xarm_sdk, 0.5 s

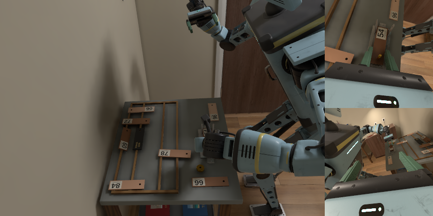R 370 -215 271, -14 98 -15, 98 11 -19, 110. L 388 310 38, 1 -72 -70, -100 -1 0, 35. Base. Camera 467 990 754, 9 -78 -62, -100 -5 -9
right.set_servo_cartesian([370.1, -214.9, 271.2, -129.5, -76.1, 46.7])
right.set_gripper_position(850)
left.set_servo_cartesian([387.8, 310.1, 37.5, -179.7, -45.7, -89.9])
left.set_gripper_position(269)
base.move(0.0, 0.0, 0.0)

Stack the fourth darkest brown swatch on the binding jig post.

left.set_servo_cartesian([387.8, 310.1, 42.5, -179.7, -45.6, -89.9])
left.set_gripper_position(354)
base.move(-0.1, 0.0, 0.0)
